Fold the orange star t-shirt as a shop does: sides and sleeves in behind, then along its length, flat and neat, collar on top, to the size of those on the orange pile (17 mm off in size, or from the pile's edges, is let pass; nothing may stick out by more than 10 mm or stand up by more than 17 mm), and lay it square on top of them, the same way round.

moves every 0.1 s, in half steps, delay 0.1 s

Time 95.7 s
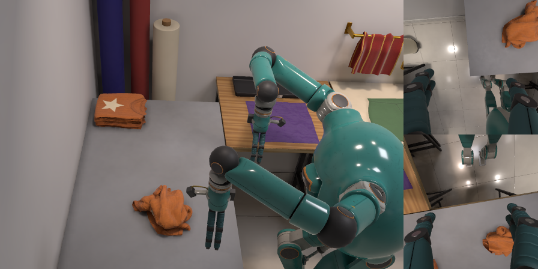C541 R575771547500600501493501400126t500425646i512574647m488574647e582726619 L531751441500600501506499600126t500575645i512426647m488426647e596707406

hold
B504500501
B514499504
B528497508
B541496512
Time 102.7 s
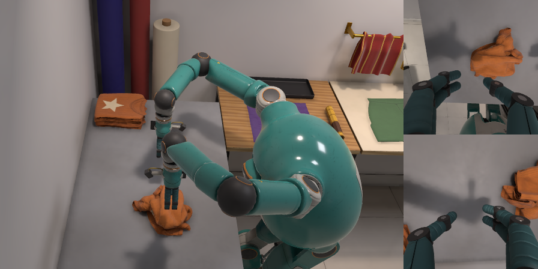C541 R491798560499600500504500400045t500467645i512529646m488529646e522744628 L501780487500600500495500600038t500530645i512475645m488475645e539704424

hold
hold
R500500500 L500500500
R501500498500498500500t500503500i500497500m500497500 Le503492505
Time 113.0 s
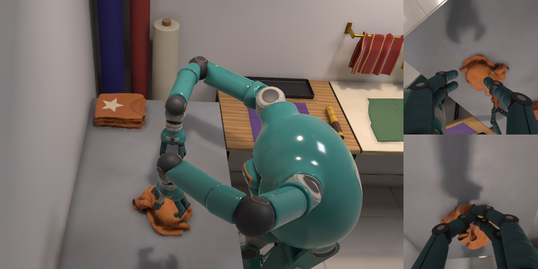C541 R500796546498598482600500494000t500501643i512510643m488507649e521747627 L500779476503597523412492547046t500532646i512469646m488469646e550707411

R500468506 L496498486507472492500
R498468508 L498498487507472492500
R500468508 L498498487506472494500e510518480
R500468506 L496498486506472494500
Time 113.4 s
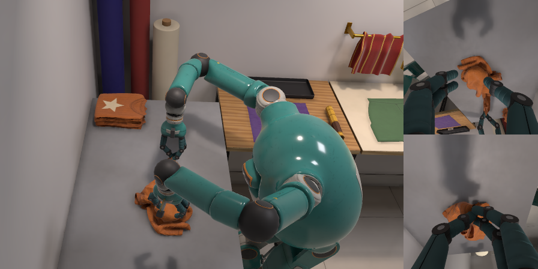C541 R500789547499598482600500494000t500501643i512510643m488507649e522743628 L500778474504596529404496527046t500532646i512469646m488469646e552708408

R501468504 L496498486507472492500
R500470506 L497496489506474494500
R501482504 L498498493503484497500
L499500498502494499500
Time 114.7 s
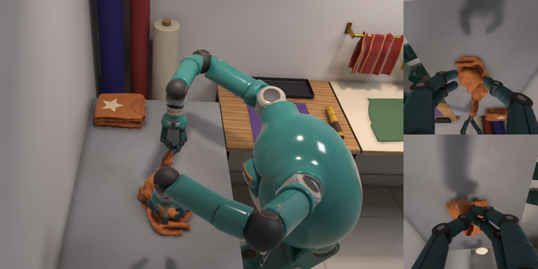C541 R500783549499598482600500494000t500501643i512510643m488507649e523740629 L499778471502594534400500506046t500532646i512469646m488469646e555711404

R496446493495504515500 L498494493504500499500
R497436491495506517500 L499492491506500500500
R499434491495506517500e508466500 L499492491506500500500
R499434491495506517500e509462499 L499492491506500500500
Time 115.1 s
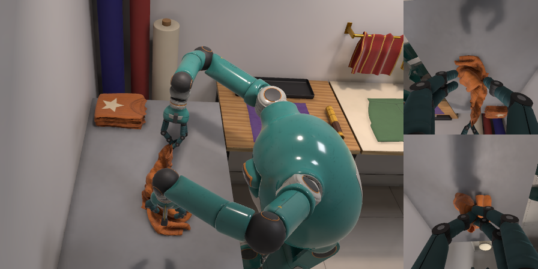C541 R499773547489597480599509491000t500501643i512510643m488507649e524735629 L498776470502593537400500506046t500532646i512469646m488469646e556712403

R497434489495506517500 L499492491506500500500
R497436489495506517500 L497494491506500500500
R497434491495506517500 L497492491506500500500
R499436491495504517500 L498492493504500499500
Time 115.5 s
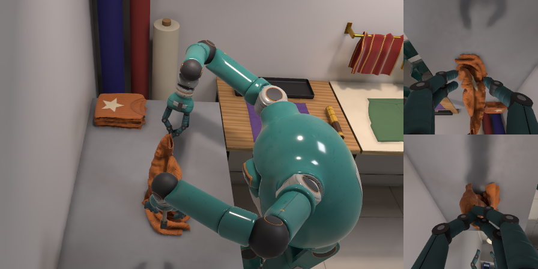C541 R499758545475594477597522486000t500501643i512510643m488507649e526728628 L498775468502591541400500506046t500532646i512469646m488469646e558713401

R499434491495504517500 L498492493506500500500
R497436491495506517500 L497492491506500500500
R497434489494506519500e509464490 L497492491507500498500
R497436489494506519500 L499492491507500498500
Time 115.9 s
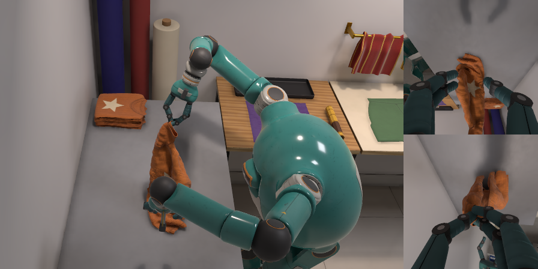C541 R498744543462589474592534481000t500501643i512510643m488507649e527722626 L497773466503589546400500506046t500532646i512469646m488469646e559714400

R497436491495506517500t500513493i500499500m500480491 L499492491506500500500
R497434491495506517500t500516491i500496499m500478489 L497494491506500500500
R499434489494506519500t500518488i500494497m500475487 L497492491506500500500
R497436491494506519500t500521486i500492496m500472485 L499492491504500499500
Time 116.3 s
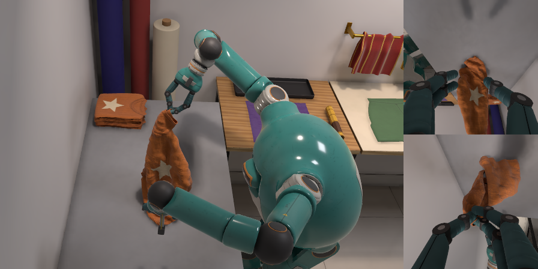C541 R497729541449582473586545475000t500502644i512509643m488507649e528715623 L497771464503586550400500506046t500532646i512469646m488469646e560715399

R497436491495504517500t500523483i500490495m500470483 L498492493504500499500
R497436491495504517500t500526481i500489495m500468481 L496492493506500500500
R497436489495506517500t500525481 L497492491506500500500
R497436489494506519500 L499492491506500500500
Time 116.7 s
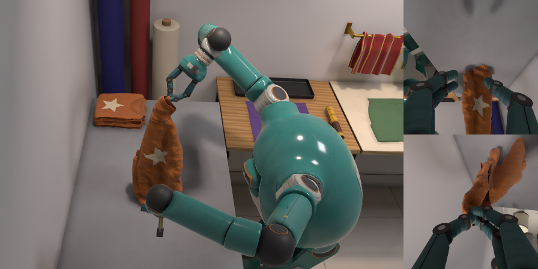C541 R496715539438573472578555470000t500503643i512507642m488507649e529709620 L496769463504584554400500507046t500532646i512469646m488469646e561716398

R499440491495506517500t500524482e512472487 L499494491506500500500
R499462496497504510500
R501488498499500504500 L500498500
L499498502
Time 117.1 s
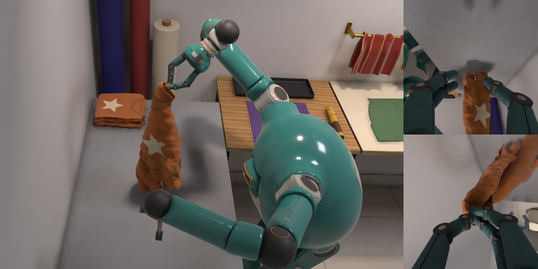C541 R496703537429565472570562465000t500504643i512507642m488507649e531704617 L496768461504582557400500506046t500532646i512469646m488469646e562717397

hold
R500500500
hold
hold
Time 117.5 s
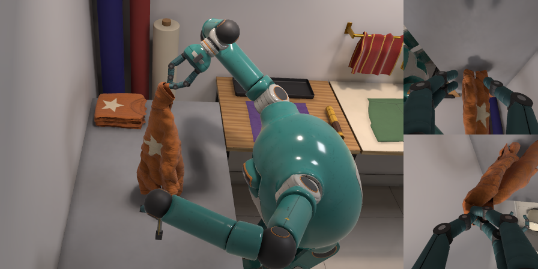C541 R496703537429564472570563466000t500504643i512507642m488507649e531704617 L496768461504582557400500506046t500532646i512469646m488469646e562717397

hold
hold
hold
hold
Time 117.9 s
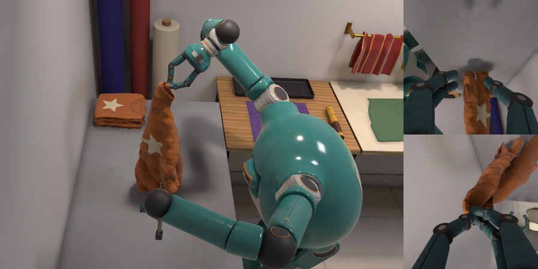C541 R496703537429564472570563466000t500504643i512507642m488507649e531704617 L496768461504582557400500506046t500532646i512469646m488469646e562717397

hold
hold
hold
hold
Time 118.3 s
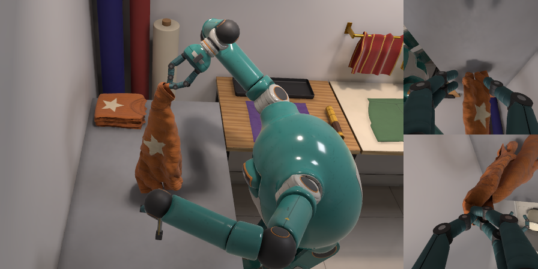C541 R496703537429564472570563466000t500504643i512507642m488507649e531704617 L496768461504582557400500507046t500532646i512469646m488469646e562717397

hold
hold
hold
hold
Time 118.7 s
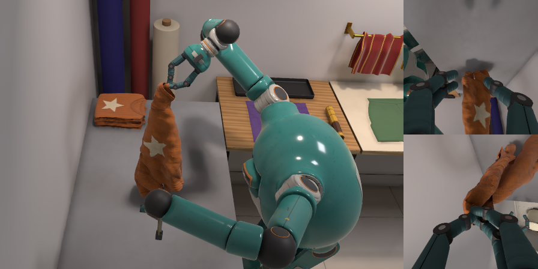C541 R496703537429564472570563466000t500504643i512507642m488507649e531704617 L496768461504582557400500507046t500532646i512469646m488469646e562717397

hold
hold
hold
hold
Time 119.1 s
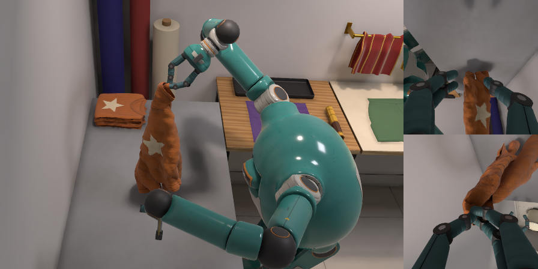C541 R496703537429564472570563466000t500504643i512507642m488507649e531704617 L496768461504582557400500507046t500532646i512469646m488469646e562717397

hold
hold
hold
hold
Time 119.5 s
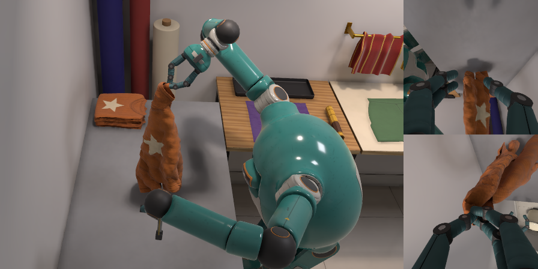C541 R496703537429564472570563466000t500504643i512507642m488507649e531704617 L496768461504582557400500506046t500532646i512469646m488469646e562717397

hold
hold
hold
hold
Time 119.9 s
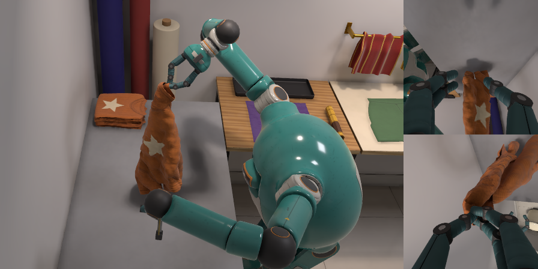C541 R496703537429564472570563466000t500504643i512507642m488507649e531704617 L496768461504582557400500506046t500532646i512469646m488469646e562717397

hold
hold
hold
hold
R499500504 L501500498
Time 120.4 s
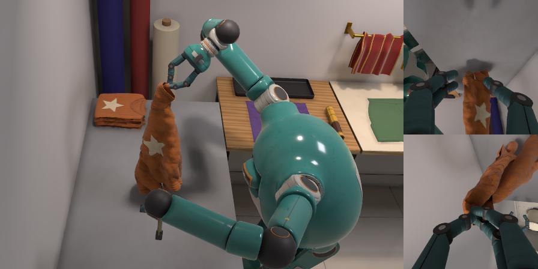C541 R496703537429564472570563466000t500504643i512507642m488507649e531704617 L496768461504582557400500506046t500532646i512469646m488469646e562717397

R495500522502500499500 L501500490498498499500
R492500539504498499500 L503500482494496500500
R489498549505498497500 L504498480492494500500
R489498551503498497500 L505500478492494500500
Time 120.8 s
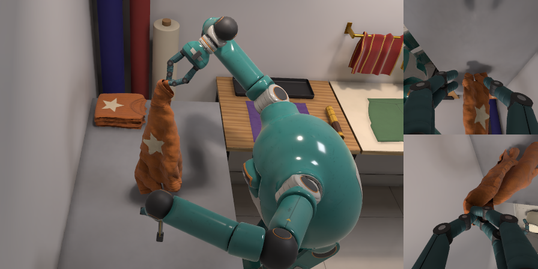C541 R494703542429565472571563468000t500504643i512507642m488507649e532705620 L496768458503584555400500504046t500532646i512469646m488469646e563717396

R489500549503498497500t500522484i500491496m500470483 L505500478492494500500
R489500549505498497500t500517489i500496499m500474487 L505500478491496501500
R491500550505498497500t500512493i500500501m500479490 L505498478491496501500
R491500550504498499500t500510495i500502501m500481491 L505498478494494500500
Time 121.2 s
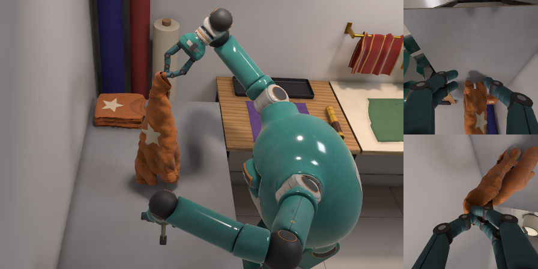C541 R492703553432568473573562471000t500503643i512508643m488507649e535709627 L497768453500587549400500501046t500532646i512469646m488469646e566718395

R489500549504498499500 L505500478494494500500
R489500549505498497500 L505500478492496500500
R490500547505498497500i500499500e521506525 L502500480492496500500
R490500547505498497500 L504500480492494500500
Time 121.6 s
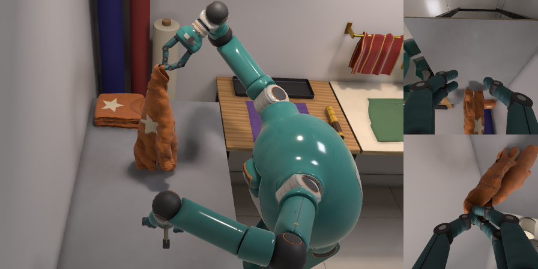C541 R490703564433570474574562474000t500504643i512510643m488508650e539712633 L498768449499590544400500497046t500532646i512469646m488469646e568718394

R495506538503498497500 L503500484
R498514529503498497500 L500500492
R497516522 L500500494
R500516521502500499500 L500500494
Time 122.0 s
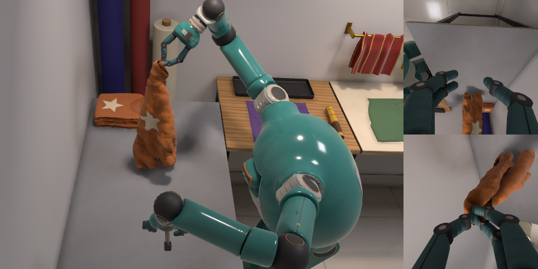C541 R489705572435572475576561477000t500504643i512510643m488508650e543714638 L498768446498591542400500494046t500532646i512469646m488469646e569718393

R500516521503498497500 L502500494
R499516523503498497500 L502500494
R497516522503498497500 L500500494
R498518520503498497500 L499500496
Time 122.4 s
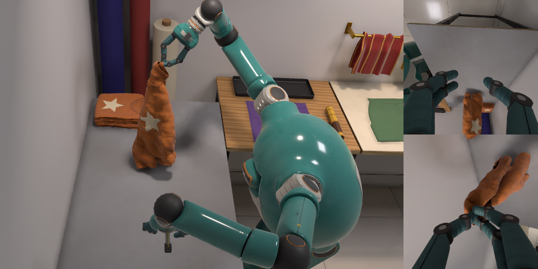C541 R489708577437573475577560479000t500504643i512510643m488508650e546716642 L498768444498591542400500494046t500532646i512469646m488469646e570719393

R499526510501498496500 L500500494498500499500
R501534498498498493500 L500500492496500499500
R500536494499498491500 L500500494496500501500
R500538492499498491500 L500498494496500501500
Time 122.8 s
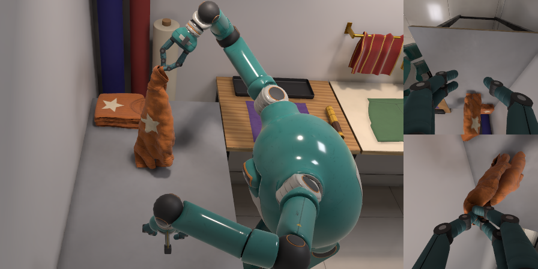C541 R489715578440576474580556480000t500504643i512510643m488508650e548719644 L498768443498592540400500494046t500532646i512469646m488469646e570719393

R500538492498498493500 L500498494496500501500
R501536490498498493500 L500500494496500499500
R501540475499498491500 L502502494496500499500
R502544461500498492500e485500489 L500504492496500499500
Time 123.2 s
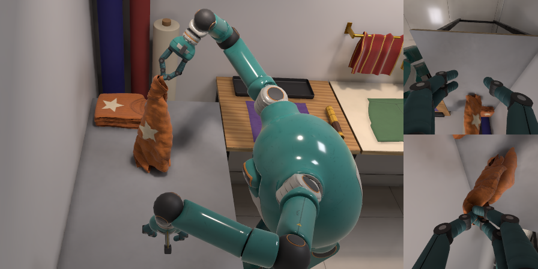C541 R489723576445579473584551481000t500504643i512510643m488508649e548721646 L498767441498593537400500494046t500532646i512469646m488469646e570718393

R503548451502498492500 L500504492496500501500e501496502
R503544451500498494500 L500502494496500501500
R503546451500496492500 L501500496
R502546453500496492500 L500502494498500499500
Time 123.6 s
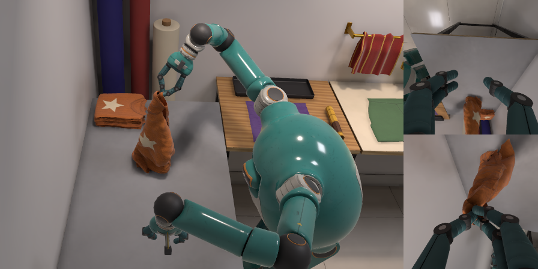C541 R489733565450582472587547482000t500504643i512510643m488508649e543722642 L499768440498594535400500494046t500532646i512469646m488469646e570718393

R502546453500498492500 L500504492496500499500
R504546453500498492500 L500504494
R504546453500498492500 L500502494496500499500
R502546453500498494500 L500502494496500501500
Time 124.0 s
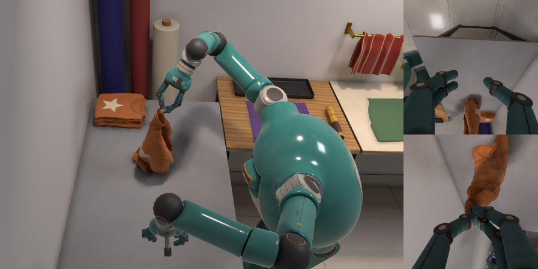C541 R490744555456585472590541484000t500504643i512510643m488508649e536724637 L499769438499595533400500494046t500532646i512469646m488469646e570718393

R503546451500496494500 L502502494
R503544451502496492500 L502502494498500499500
R503546451502498492500 L500502494496500499500
R502546453500498492500e471510466 L500504494
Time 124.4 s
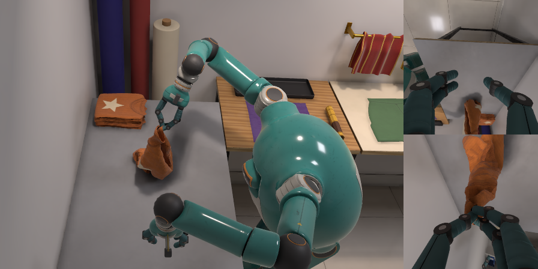C541 R490754544461588473592536487000t500504643i512510643m488508649e528727630 L499769437499595530400500494046t500532646i512469646m488469646e570718393

R504546453500496492500 L500504494496500501500
R504544453500498494500 L500502494
R502548453500498492500 L502504492496500499500
R502546453500498492500 L500502492
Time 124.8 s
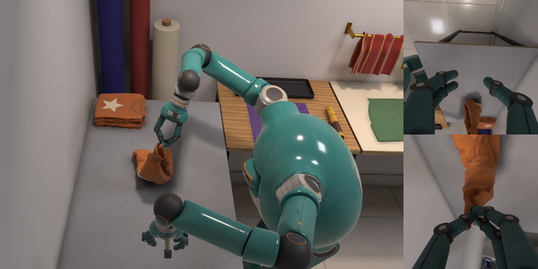C541 R491764534467590473594531488000t500504643i512510643m488508649e521730622 L499770435498596528400500494046t500532646i512469646m488469646e570717393

R503546451500498492500 L500502494498500499500
R502546453500498494500 L500502494496500501500
R504546453500496494500 L500502494
R504546453500496492500 L501502496498500499500
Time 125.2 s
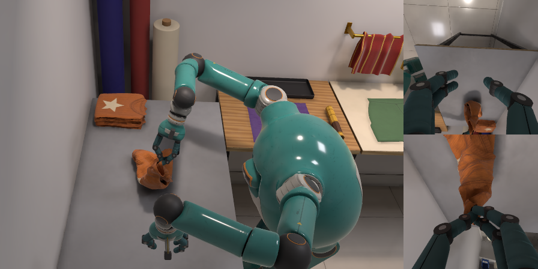C541 R491775523473592473596525490000t500504643i512510643m488507649e515735613 L499770434499597525400500494046t500532646i512469646m488469646e570718393

R502546453502498492500 L500502494496500499500
R503546451502498492500 L500504494
R505546451500498492500e485518454 L500502494498500501500
R504546453500498492500 L502502494496500501500
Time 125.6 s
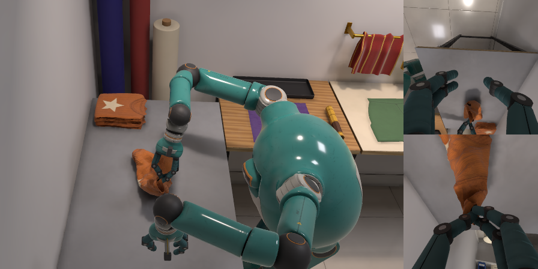C541 R492785512479594474598519492000t500504643i512510643m488507649e511741603 L499771433499597523400500494046t500532646i512469646m488469646e570717393

R502544453500498494500 L502502494
R502546453500496494500 L500502494498500499500
R502546453500496492500 L500504492496500499500
R502546453500498492500 L500502494
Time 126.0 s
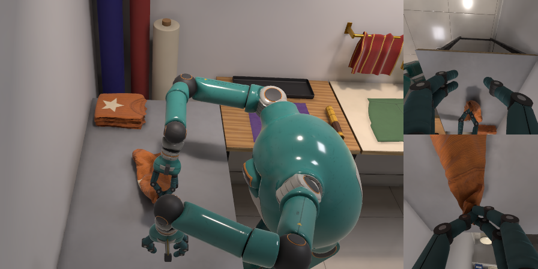C541 R492795502485595474599514494000t500504643i512510643m488507649e508746593 L499772431499598521400500494046t500532646i512469646m488469646e570718393

R504546453500498494500 L500502494496500501500
R505546451500498494500 L500502494
R503546451502498492500 L502502494498500499500
R502544453502498492500 L500502494498500499500
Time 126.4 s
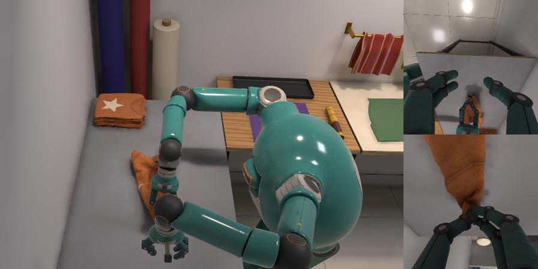C541 R493805491491596474600508496000t500504643i512510643m488507649e507752582 L499772430499598518400500495046t500532646i512469646m488469646e570718393

R502536461 L499502496
R504528468
R503524470
R502522471
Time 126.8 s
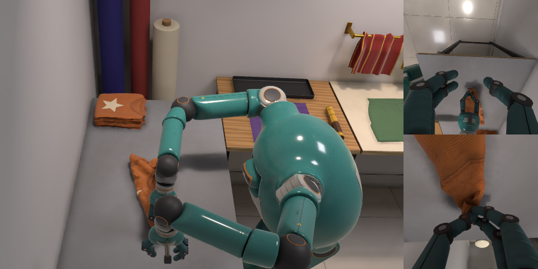C541 R494813483494597475600505497000t500504643i512510643m488507649e508757572 L499772429499598517400500495046t500532646i512469646m488469646e570718393

R502522471
R502520471
R501512482
R500504494
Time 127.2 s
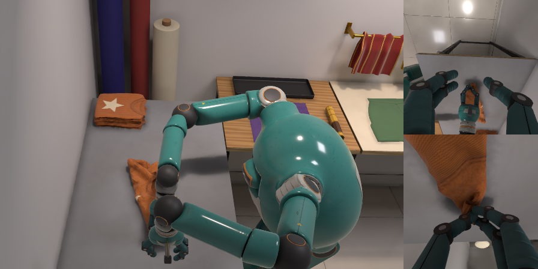C541 R494817477494597475600505497000t500504643i512510643m488507649e509760565 L499772429499598517400500495046t500532646i512469646m488469646e570718393

hold
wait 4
Rt500509495
Rt500499498i500504501m500491494
Rt500480502i500513502m500509497
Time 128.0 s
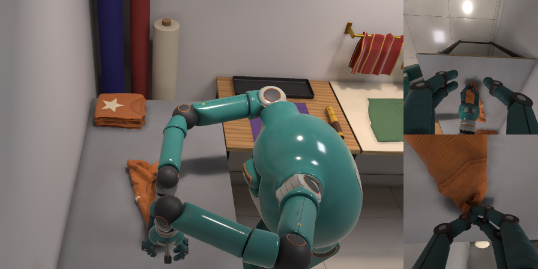C541 R494818476494597475600505496000t500504643i512510643m488507649e510760565 L499772429499598517400500495046t500532646i512469646m488469646e570718393

Rt500472503i500519503m500520498
Rt500465504i500517503m500525499
hold
Rt500490499i500504500m500509499
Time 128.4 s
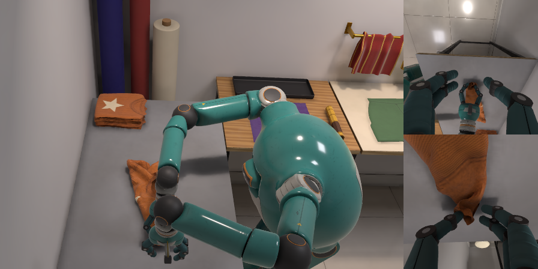C541 R494817476494597475600505497037t500473646i512528647m488526647e510760565 L499772429499598517400500495046t500532646i512469646m488469646e570718393

Rt500498500m500503500
hold
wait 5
R500480500502500499500
R500462500e498470493
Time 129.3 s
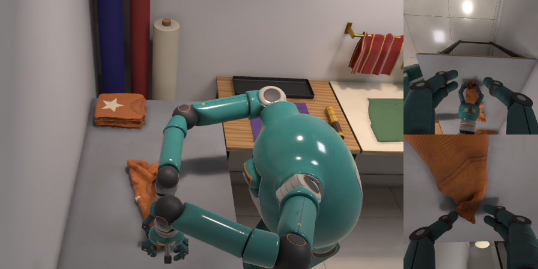C541 R494817476494597475600505497046t500468646i512531646m488532647e510760565 L499772429499598517400500495046t500532646i512469646m488469646e570718393

R499454498504500499500
R498454499504500499500
R500454500504500499500
R498458508504500499500 L499502504498500499500
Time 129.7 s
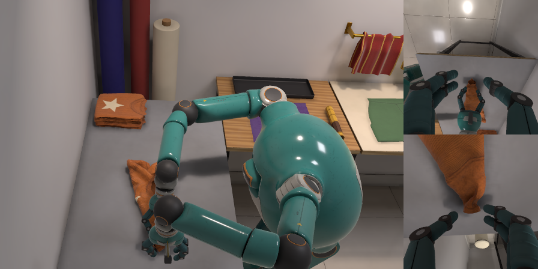C541 R494808476495597478600505497046t500468646i512531646m488532647e509754563 L499772429499598517400500495046t500532646i512469646m488469646e570718393

R499466537504500499500 L499504525
R497474572505498497500 L497506549496500501500
R495480591507498498500 L496506560496500501500
R495480592506498500500e493482577 L496506561496500499500
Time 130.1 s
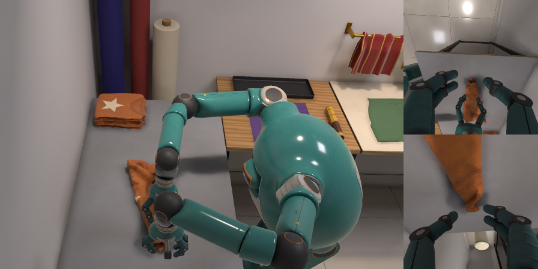C541 R494800484496598481600504497046t500468646i512531646m488532647e508749569 L499773434499599515400500495046t500532646i512469646m488469646e568717395

R496480589506498500500e497480577 L496506560496500499500
R496480589507498498500e502486576 L497506558496500501500
R496480589505498497500e506488575 L497506558496500501500e468490522
R495480591505498497500 L496506560496500501500
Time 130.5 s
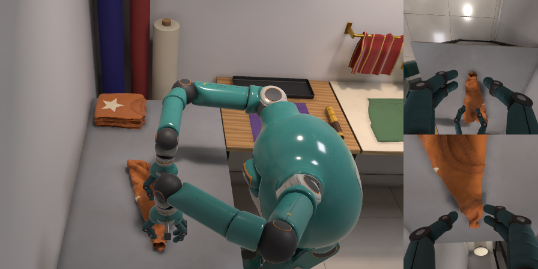C541 R493796505496599485600504499046t500468646i512531646m488532647e508746587 L498775447499599512400500494046t500532646i512469646m488469646e561713399

R497482591507498498500 L496508560496500499500
R496480589507496498500 L497506558496500499500
R495478591506496500500 L497506558496500499500
R497480591506498500500 L496508560496500501500
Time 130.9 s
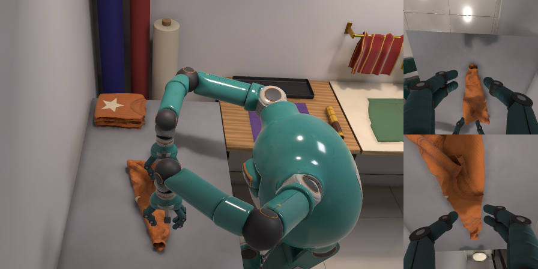C541 R492792524498599489600502501046t500468646i512531646m488532647e510744603 L497776460500600508400500494046t500532646i512469646m488469646e553710405

R495480591507498498500e528480565 L496508560496500501500
R495480591507498498500 L496506560
R496480589506498500500 L497506558496500499500
R496482589507498498500 L497508558e468482549
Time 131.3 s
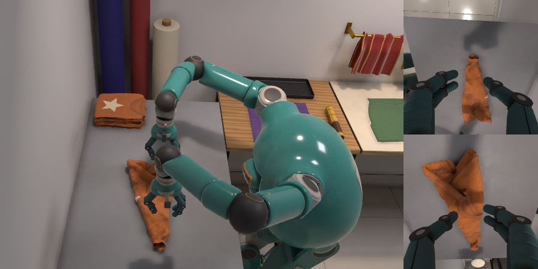C541 R492787545498600493600502503046t500468646i512531646m488532647e517740618 L497778474500600505400500494046t500532646i512469646m488469646e545707414

R495480591507498498500 L496506560496500501500
R495480591506498500500 L495506557496500501500
R496480589506498500500 L495506557496500501500
R498482583505498497500e540484541 L496506553
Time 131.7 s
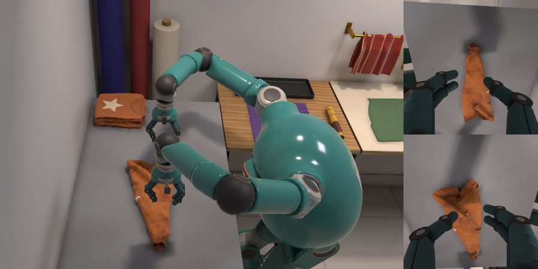C541 R491783565499600497600501505046t500468646i512531646m488532647e526738631 L496779486500600501400500494046t500532646i512469646m488469646e538704425

R499488552 L498504535498500499500
R499494516502500501500
R498498499
hold
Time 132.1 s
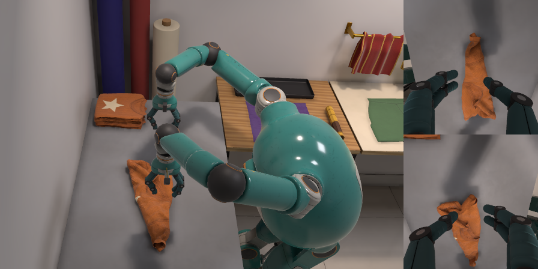C541 R491780577500600499600500506046t500468646i512531646m488532647e532736638 L496780494500600499400500494046t500532646i512469646m488469646e534704432

hold
hold
R488514492499488504500t500506500i500495500m500495500 L507518504499500510500t500495500i500505500m500505500
R476528482495478509500 L513536506498500520500
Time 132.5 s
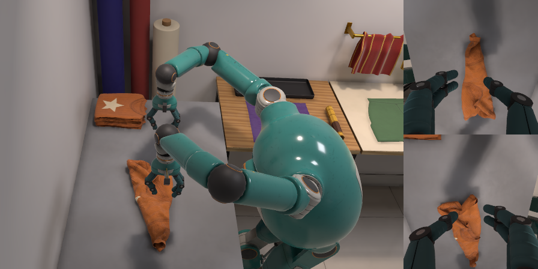C541 R491780576500600500600500506046t500468646i512531646m488532647e531736637 L496780494500600499400500494046t500532646i512469646m488469646e534704432

R472534477495474511500i500495500m500495500 L515542507499500523500t500495500
R469532478495472511500t500503499i500498500 L516540509499500523500t500497499e505488506
R471532479495472511500t500508498i500495499m500494499 L516540509499500523500t500490497i500507498m500507498e502486515
R471534479495472511500t500501500i500499500m500498500 L516540509499502523500t500497500i500502500m500502500
